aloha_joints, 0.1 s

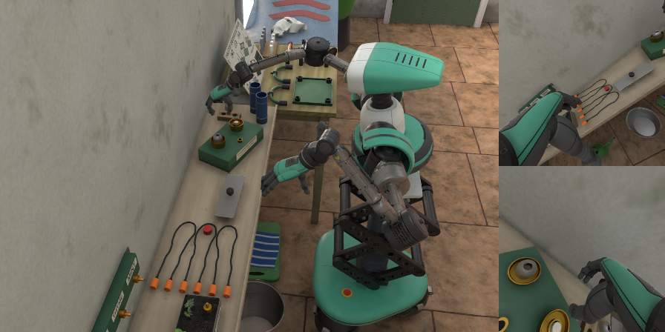R joints 113 39 -100 81 72 -65 45, 674 -187 147, 0 -7 -100, 100 2 0, 50, tips 15 14 124, 23 79 125, 6 79 125, -10 40 66, -21 39 59. L joints 111 102 -53 117 100 -98 17, 351 429 336, 0 0 -100, -100 1 0, 96, tips 15 12 123, 21 -106 124, 4 -106 125, -13 -107 122, -28 -104 102. Torso joints 197. Base. Camera 289 1436 1316, 12 -74 -66, -99 -15 -2
[1.935, 1.785, -0.919, 2.037, 1.751, -1.703, 0.291, 1.00, 0.015, 0.012, 0.123, 0.021, -0.106, 0.124, 0.004, -0.106, 0.125, -0.013, -0.107, 0.122, -0.028, -0.104, 0.102, 1.977, 0.681, -1.745, 1.410, 1.254, -1.128, 0.778, 0.52, 0.015, 0.014, 0.124, 0.023, 0.079, 0.125, 0.006, 0.079, 0.125, -0.010, 0.040, 0.066, -0.021, 0.039, 0.059, 0.197, 0.000, 0.000, 0.000]

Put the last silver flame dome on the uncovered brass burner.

[1.935, 1.785, -0.919, 2.037, 1.751, -1.704, 0.292, 1.00, 0.015, 0.012, 0.123, 0.021, -0.106, 0.124, 0.004, -0.106, 0.125, -0.013, -0.107, 0.122, -0.028, -0.104, 0.102, 1.985, 0.768, -1.769, 1.400, 1.268, -1.094, 0.678, 0.52, 0.015, 0.014, 0.124, 0.023, 0.080, 0.125, 0.006, 0.079, 0.125, -0.010, 0.040, 0.066, -0.020, 0.039, 0.058, 0.197, 0.000, 0.000, -0.001]
